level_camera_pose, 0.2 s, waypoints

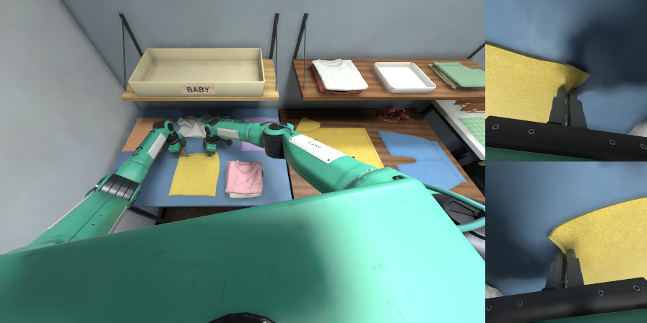R -189 791 506, -26 96 -10, 2 -10 -99, 5. L -323 791 504, 26 96 -8, 0 8 100, 4. Base. Camera 807, 0 87 50, 100 0 0
R453698377474596490502490401005 L419698376526596492500508600004 B500500500

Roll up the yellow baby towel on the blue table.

R453698376474597495501495400005 L419697376526597497500503600004
